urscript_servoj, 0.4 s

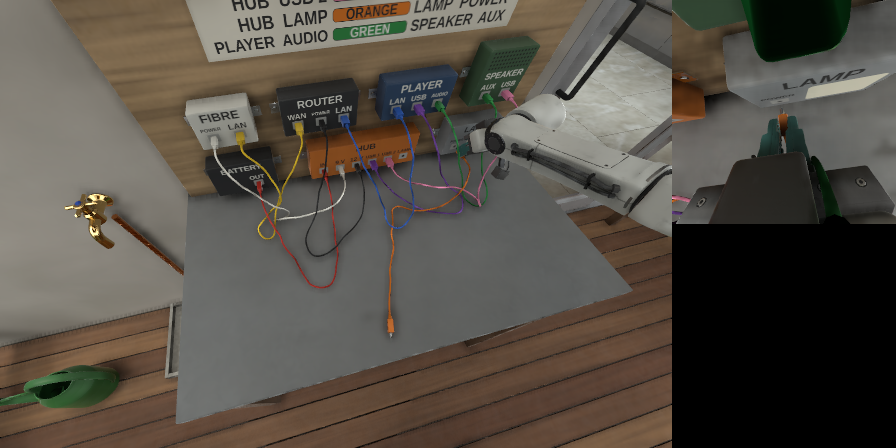R joints 61 69 -100 70 63 -42 19, 986 -307 82, 56 0 -83, 1 -100 0, 11. Torso joints 493. Base. Head -14 57. Camera 510 178 601, 53 -13 -84, -24 -97 0
servoj([1.0625, 1.2088, -1.7394, 1.2193, 1.0935, -0.7290, 0.3241])
rq_move(226)
set_torso([0.493])
set_base([0.000, 0.000, 0.0000])
set_head([-0.2437, 0.9953])

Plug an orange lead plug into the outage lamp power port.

servoj([1.0584, 1.2050, -1.7392, 1.2123, 1.0917, -0.7251, 0.3203])
rq_move(255)
set_base([0.000, 0.000, 0.0002])
